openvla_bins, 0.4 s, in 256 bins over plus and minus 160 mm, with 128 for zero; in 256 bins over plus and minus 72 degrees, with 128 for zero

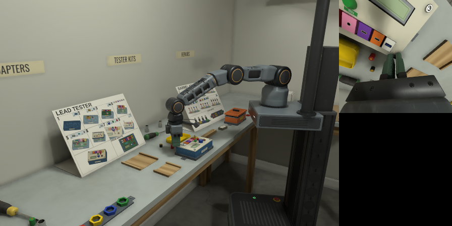R 31 147 1219, 3 96 28, 11 27 -96, 7. Base. Camera 540, -1 -96 -28

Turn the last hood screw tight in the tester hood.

128 127 130 129 149 134 60 128 128 128
